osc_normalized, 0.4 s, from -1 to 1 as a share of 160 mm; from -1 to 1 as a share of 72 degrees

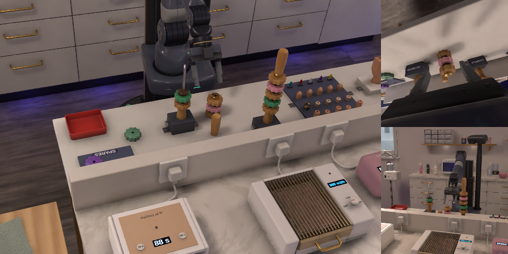R 449 47 96, 63 7 -77, -13 99 -1, 75. Camera 1756 -375 1138, -71 20 -68, 21 97 7

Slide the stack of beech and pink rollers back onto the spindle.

[0.201, 0.028, -0.248, 0.000, 0.000, 0.000, -0.36]
